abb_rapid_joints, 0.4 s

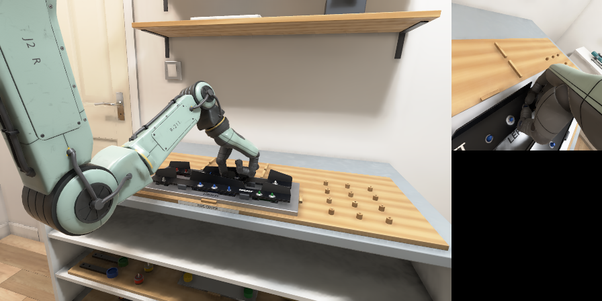R joints -7 3 114 -24 -90 46, 571 -6 34, 4 8 -100, 72 -69 -3, 1, tips 22 40 128, 24 69 130, 8 52 84, -13 49 75. Torso joints 679. Base. Camera -8 -375 312, 78 56 -27, 59 -81 3
MoveAbsJ [-7.1,3.4,114.2,-24.1,-90.2,46.4], vmax, fine, tool0;
g_MoveTo 1.1;
Set_thumb [22.3,40.3,128.3];
Set_index [24.4,69.0,130.1];
Set_middle [8.4,52.2,84.4];
Set_ring [-13.3,49.3,74.7];
Set_torso [678.5];
Set_base [0.0,0.0,0.0];

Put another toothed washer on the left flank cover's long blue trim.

MoveAbsJ [-7.1,3.3,114.0,-24.1,-89.8,46.6], vmax, fine, tool0;
g_MoveTo 0.3;
Set_thumb [21.8,39.8,128.3];
Set_middle [8.3,52.1,84.7];
Set_ring [-13.3,49.3,75.5];
